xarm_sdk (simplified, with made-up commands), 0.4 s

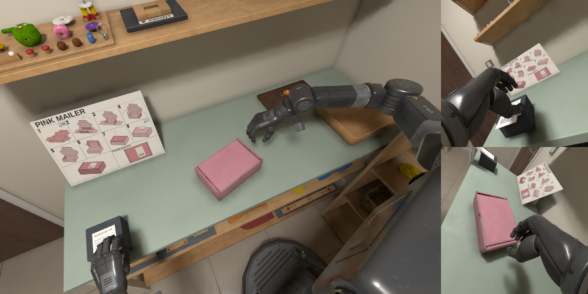R 478 -137 983, 4 6 -100, 64 77 7, 24, tips 15 28 124, 21 66 126, 4 66 125, -12 67 122, -28 69 109. L 470 451 962, 67 -25 -70, -70 11 -71, 40, tips 15 -20 124, 21 -74 125, 4 -75 125, -13 -75 121, -28 -77 109. Base. Camera 156 289 1640, 48 -35 -80, -64 -77 -4
right.set_servo_cartesian([478.3, -136.9, 982.6, 175.9, -0.6, 140.3])
right.set_gripper_position(209)
right.move_thumb(15.1, 27.6, 124.4)
right.move_index(20.8, 66.2, 125.7)
right.move_middle(3.8, 66.4, 125.0)
right.move_ring(-12.3, 67.4, 121.9)
right.move_little(-27.6, 69.0, 109.2)
left.set_servo_cartesian([469.7, 450.7, 961.6, -134.6, -5.7, -104.8])
left.set_gripper_position(351)
left.move_thumb(14.9, -19.6, 124.1)
left.move_index(21.1, -74.1, 125.2)
left.move_middle(3.8, -74.5, 125.0)
left.move_ring(-12.6, -75.1, 121.4)
left.move_little(-27.9, -77.2, 109.4)
base.move(0.0, 0.0, 0.0)

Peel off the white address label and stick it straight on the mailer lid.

right.set_servo_cartesian([482.2, -166.1, 984.7, 174.5, -0.1, 150.2])
right.set_gripper_position(214)
right.move_thumb(15.3, 27.6, 124.5)
right.move_index(20.8, 66.1, 125.9)
right.move_middle(3.8, 65.9, 125.7)
right.move_little(-27.6, 68.8, 109.2)
left.set_servo_cartesian([430.1, 528.0, 945.7, -135.2, 0.0, -105.2])
left.set_gripper_position(356)
left.move_thumb(15.0, -19.0, 124.2)
left.move_index(21.1, -74.3, 125.3)
left.move_middle(3.8, -74.9, 125.0)
left.move_ring(-12.6, -74.9, 121.4)
left.move_little(-27.8, -77.1, 109.4)
